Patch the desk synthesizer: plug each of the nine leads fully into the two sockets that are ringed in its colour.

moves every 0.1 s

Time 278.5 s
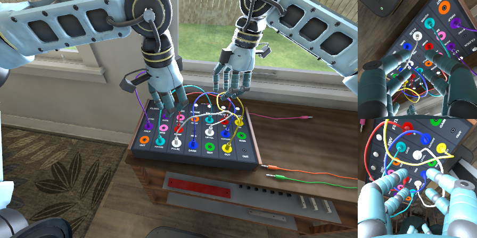C549 R533569340490599496535500406027t519479631i519521631m481522631r481479631e585537285 L492569323509599506442500582021t518519631i519481631m481482631r481519631e414527303

R500445498e481459492 L500445498
R500446498e479462493 L500446498
R500453498e480469493 L500454498
R500469498 L500470499
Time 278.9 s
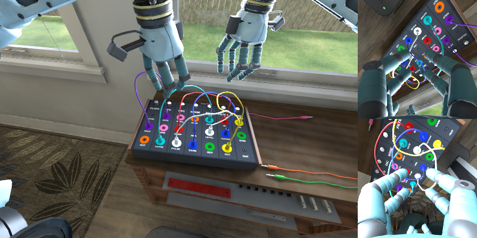C548 R533552340490599496535500406027t519479631i519521631m481522631r481479631e579525283 L492552324509599506442500582021t518519631i519481631m481482631r481519631e417521301

L500484499
R500494499
R500498499
hold
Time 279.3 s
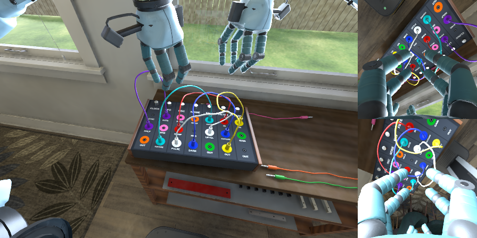C549 R533548340490599496535500406027t519479631i519521631m481522631r481479631e577523283 L492548323509599506442500582021t518519631i519481631m481482631r481519631e418520300

hold
B501497500
B503489500
B506478500
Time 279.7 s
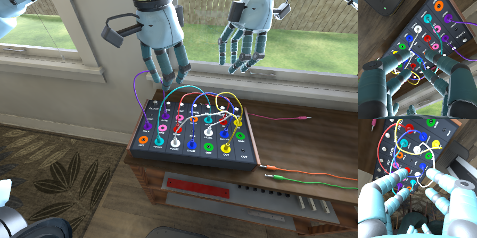C548 R534548340490599496535500406027t519479631i519521631m481522631r481479631e578523283 L493548323510599506442500582021t518519631i519481631m481482631r481519631e418520301

L505500499500500501500 B510466500
B513456500
B515448501
B516442501
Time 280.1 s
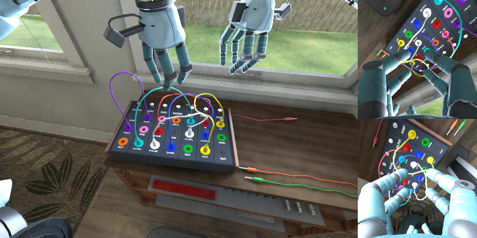C549 R534548340490599496535500406027t519479631i519521631m481522631r481479631e575523282 L493548323509599506442500582021t518519631i519481631m481482631r481519631e416519300

B518438500
B518438500
B517439500
B516443500
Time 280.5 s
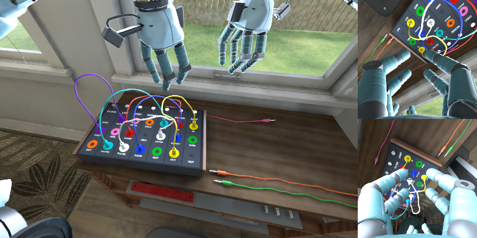C549 R533548340490599496535500406027t519479631i519521631m481522631r481479631e574523282 L492548323509599506442500582021t518519631i519481631m481482631r481519631e414520300

B515448501
B513457501
B510466500
B506477500
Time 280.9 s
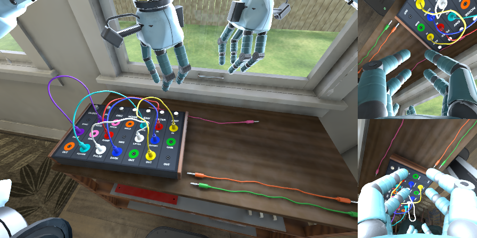C549 R533548340490599496535500406027t519479631i519521631m481522631r481479631e575523282 L492548323508599506442500582021t518519631i519481631m481482631r481519631e415519300

B503489500
hold
L496499499
hold
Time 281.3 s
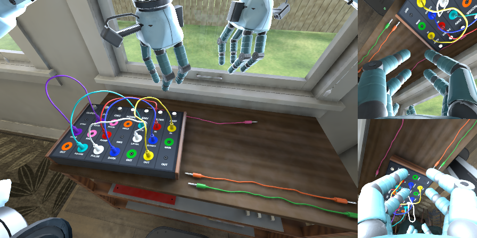C549 R533548340490599496535500406027t519479631i519521631m481522631r481479631e578523283 L492548323509599506442500582021t518519631i519481631m481482631r481519631e419520300

hold
hold
hold
hold
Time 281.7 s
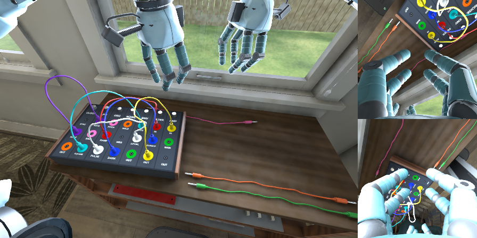C549 R533548340490599496535500406027t519479631i519521631m481522631r481479631e577523283 L492548323509599506442500582021t518519631i519481631m481482631r481519631e418520300

hold
R505509501502500496500i500499500m500498500r500502500 L492500501500505501500
R511520505503500491500t500506498i500490497m500489497r500510497 L484500504499511503500
R520537510506501483500t500502500i500498500m500498500r500502500 L469500509499520505500
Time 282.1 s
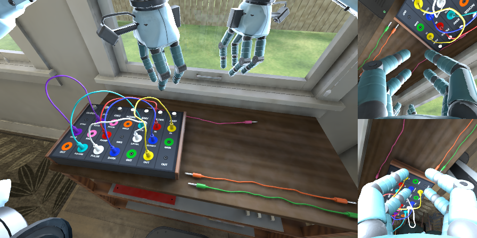C548 R535552341495600498534500406020t519481630i519517630m481517630r481483630e578523283 L489548324508600505448499586021t518519631i519481631m481482631r481519631e417520301

R528552514508501477500t500507498i500489496m500489496r500511496 L457499513499527507500e480503492
R534563517510501471500t500499501i500503501m500503501r500497501 L446498515498533508500e475497485
R538569519511501468500 L441497516498537509500e475491479
R539572520512500467500m500506502r500494502 L441496516498538510500e478489478
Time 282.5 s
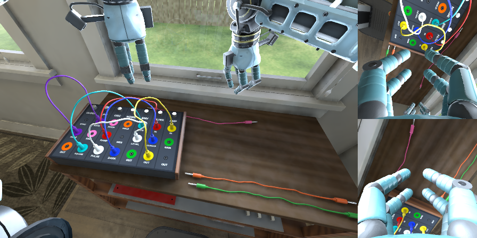C549 R547572348527596508533499406020t519482631i519517630m481517631r481483630e581527284 L473548330500600502482498598021t518519631i519481631m481482631r481519631e410520297

R540574520512500467500 L444495515498536509500e482488478
R541575520512500467500 L455495512499529508500e487489482
R541575520512500467500 L467495509499521506500e492490486
R540573520512500467500 L480496504500513504500e496493491
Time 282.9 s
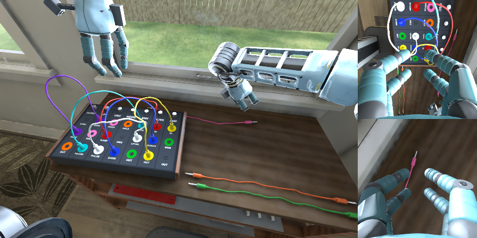C549 R561597355559578519532499405022t519481631i519519631m481519631r481481631e579535287 L458547334493600501514500599021t518519631i519481631m481482631r481519631e404517290

R537568518512500469500
R529555515510500475500
R521540511508500481500
R513524506
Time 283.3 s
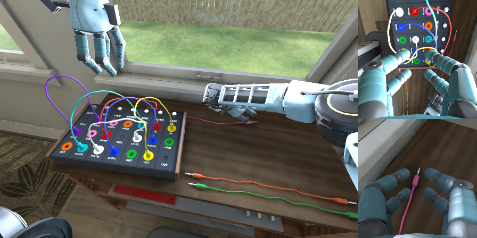C549 R571614360578557525531499405022t519481631i519519631m481519631r481481631e571546292 L456546334492600501518500598021t518519631i519481631m481482631r481519631e404516289

hold
hold
L501500499
hold
hold
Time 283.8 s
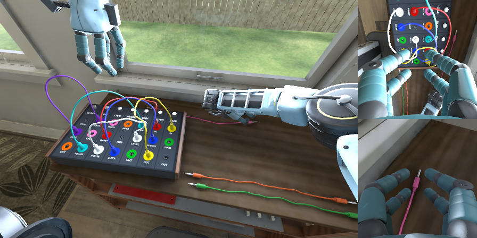C549 R572615361580555526531500405022t519481631i519519631m481519631r481481631e569549293 L456546334492600502518500598021t518519631i519481631m481482631r481519631e404516289

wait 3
R501500499
hold
hold
R508507501502500495500
R515515505504500490500e495525502
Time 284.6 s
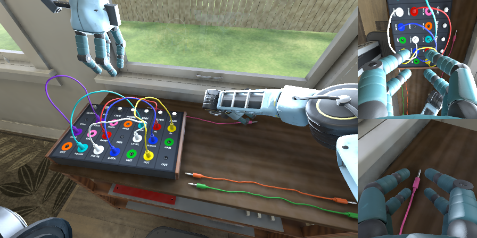C549 R572616361580554526531500405022t519481631i519519631m481519631r481481631e569549293 L457546334492600502518500598021t518519631i519481631m481482631r481519631e404516289

R522526508505500484500e490543501
R524534509506499482500e485552500 L501499499
R519534506505499486500e483547499
R511530503503499491500e485538496
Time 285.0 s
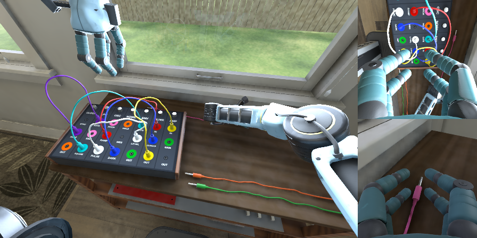C549 R579625364588538529531500405022t519481631i519519631m481519631r481481631e565563293 L457546334492600502518500598021t518519631i519481631m481482631r481519631e404516289

R505519500e491525497
hold
hold
hold
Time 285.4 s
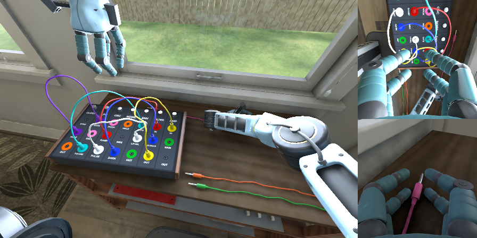C549 R581630364589534530532500405022t519481631i519519631m481519631r481481631e564569292 L457546334492600502518500598021t518519631i519481631m481482631r481519631e404516289

hold
Rt500504500i500496500m500495500r500505500
hold
Rt500505500i500496500m500495500
Rt500505500i500496500m500495500r500505500
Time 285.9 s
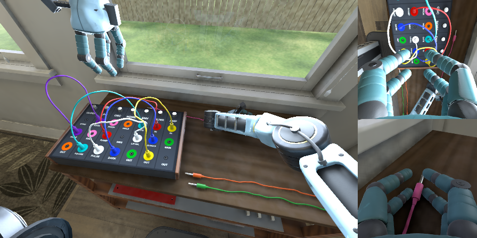C549 R581630364589534530532500405014t519486631i519515631m481515631r481485631e564569292 L457546334492600502518500598021t518519631i519481631m481482631r481519631e404516289

Rt500504500i500496500m500495500r500505500
Rt500505500i500496500m500499500r500501500
Rt500505500i500496500
Rt500505500i500496500r500500499
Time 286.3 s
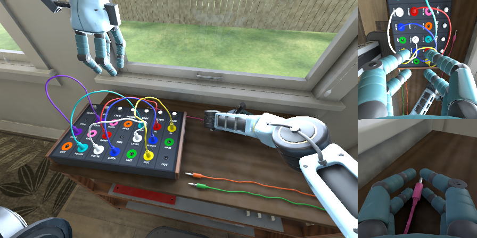C549 R581630364589534530532500405003t519491631i519511631m481514632r481486632e564569292 L457546334492600502518500598021t518519631i519481631m481482631r481519631e404516289

Rt500505500i500496500
Ri500496500
Ri500496500
Ri500495500
Rt500509495i500487493m500484493r500514494
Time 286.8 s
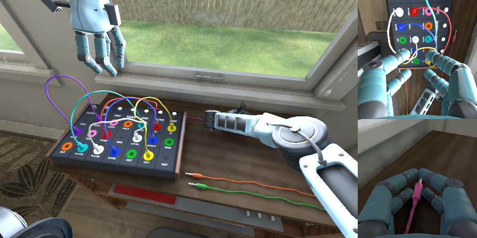C549 R581630364589534530532500405000t519494631i519508631m481514632r481485631e564569292 L457546334492600502518500598021t518519631i519481631m481482631r481519631e404516289

Rt500505498i500494497m500492497r500507498
Rt500504499i500496498m500494498r500505499
Rt500503499
R500498499
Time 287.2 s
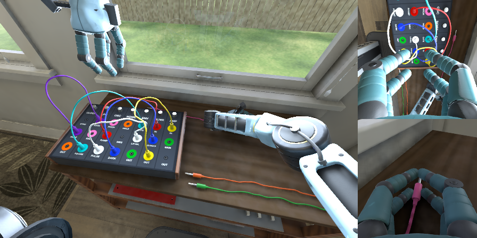C549 R581630364589534530532500405000t519495631i519508631m481513631r481486631e564569292 L457546334492600502518500598021t518519631i519481631m481482631r481519631e404516289

R500494499i500496498m500494498
R501489499
R501489499t500502499
Ri500496498
